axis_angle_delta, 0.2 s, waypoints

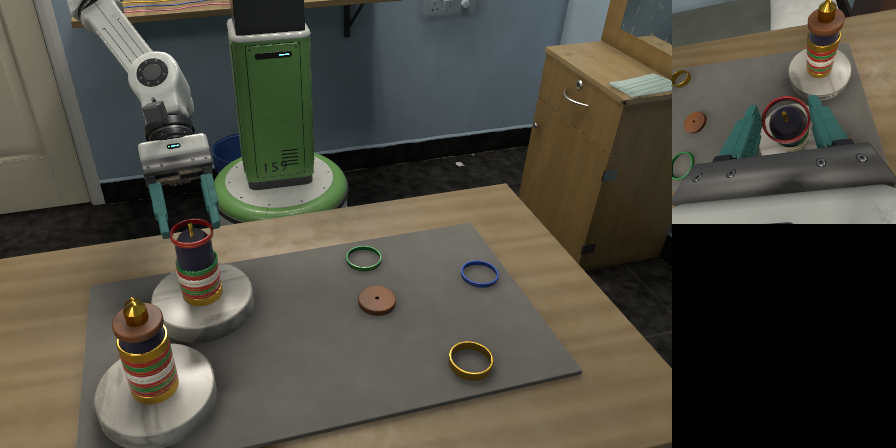R 746 -214 164, 80 9 -59, 11 -99 0, 58. Base. Camera 1478 -161 669, -79 17 -58, 21 98 -1

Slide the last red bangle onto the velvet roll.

position: 0.0 0.1 -4.0; gripper: 5.4
base: 0.0 0.0 0.0
